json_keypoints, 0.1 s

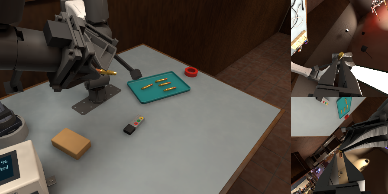R 293 112 303, 20 90 -38, -80 37 47, 19. L 288 144 292, 60 -79 14, 34 41 85, 9. Camera 584 -111 527, -46 64 -62, 79 62 5
{"right": {"points": [268.6, 3.5, 348.2, 308.4, 104.6, 293.4, 276.8, 119.3, 311.9]}, "left": {"points": [216.1, 238.2, 275.3, 293.0, 149.6, 304.3, 283.1, 137.7, 279.9]}}

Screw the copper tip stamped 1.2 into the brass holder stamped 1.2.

{"right": {"points": [275.5, 1.9, 346.0, 312.5, 108.1, 299.9, 274.2, 116.1, 304.3]}, "left": {"points": [216.1, 238.3, 275.3, 292.3, 148.8, 302.3, 284.1, 138.9, 281.9]}}
